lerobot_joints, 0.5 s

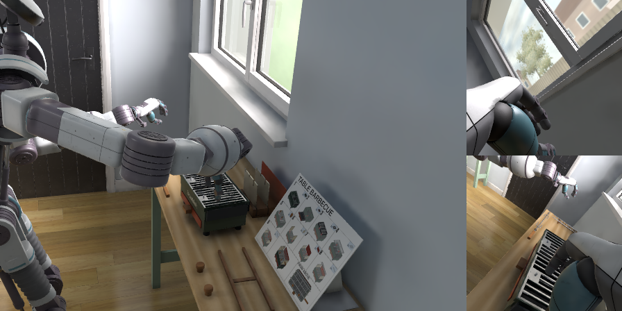R joints 95 58 -102 98 120 -53 -63, 620 -226 211, 0 1 -100, 3 100 1, 53, tips 22 9 154, 22 110 155, 8 55 93. L joints 4 26 9 111 -31 -44 56, 648 550 185, 60 41 -69, -56 -40 -73, 24, tips 22 -36 153, 30 -80 155, 6 -81 155. Torso joints 560. Base. Camera 43 -1601 1053, 38 82 -43, 92 -39 7
{"right_j1.pos": 95.2, "right_j2.pos": 57.7, "right_j3.pos": -102.2, "right_j4.pos": 98.2, "right_j5.pos": 119.7, "right_j6.pos": -53.0, "right_j7.pos": -62.5, "right_grip.pos": 44, "right_thumb_x.pos": 21.5, "right_thumb_y.pos": 9.2, "right_thumb_z.pos": 153.5, "right_index_x.pos": 21.6, "right_index_y.pos": 109.9, "right_index_z.pos": 155.0, "right_middle_x.pos": 8.3, "right_middle_y.pos": 54.6, "right_middle_z.pos": 93.3, "left_j1.pos": 3.7, "left_j2.pos": 26.3, "left_j3.pos": 9.0, "left_j4.pos": 111.5, "left_j5.pos": -31.0, "left_j6.pos": -43.6, "left_j7.pos": 55.9, "left_grip.pos": 21, "left_thumb_x.pos": 21.6, "left_thumb_y.pos": -35.5, "left_thumb_z.pos": 153.3, "left_index_x.pos": 30.0, "left_index_y.pos": -80.3, "left_index_z.pos": 154.5, "left_middle_x.pos": 6.0, "left_middle_y.pos": -80.5, "left_middle_z.pos": 154.5, "t1.pos": 560.4, "forward.pos": 0.0, "left.pos": 0.0, "turn_left.pos": 0.0}

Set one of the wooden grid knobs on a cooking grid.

{"right_j1.pos": 88.7, "right_j2.pos": 66.4, "right_j3.pos": -103.2, "right_j4.pos": 99.2, "right_j5.pos": 120.9, "right_j6.pos": -52.0, "right_j7.pos": -74.2, "right_grip.pos": 27, "right_thumb_x.pos": 21.5, "right_thumb_y.pos": 20.4, "right_thumb_z.pos": 153.5, "right_index_x.pos": 21.6, "right_index_y.pos": 93.3, "right_index_z.pos": 154.9, "right_middle_x.pos": 8.7, "right_middle_y.pos": 54.2, "right_middle_z.pos": 94.0, "left_j1.pos": 3.7, "left_j2.pos": 26.2, "left_j3.pos": 8.9, "left_j4.pos": 111.3, "left_j5.pos": -31.1, "left_j6.pos": -43.6, "left_j7.pos": 55.9, "left_grip.pos": 21, "left_thumb_x.pos": 21.6, "left_thumb_y.pos": -35.6, "left_thumb_z.pos": 153.3, "left_index_x.pos": 30.1, "left_index_y.pos": -80.9, "left_index_z.pos": 154.3, "left_middle_x.pos": 5.9, "left_middle_y.pos": -80.5, "left_middle_z.pos": 154.6, "t1.pos": 561.2, "forward.pos": 0.3, "left.pos": 0.0, "turn_left.pos": 0.0}
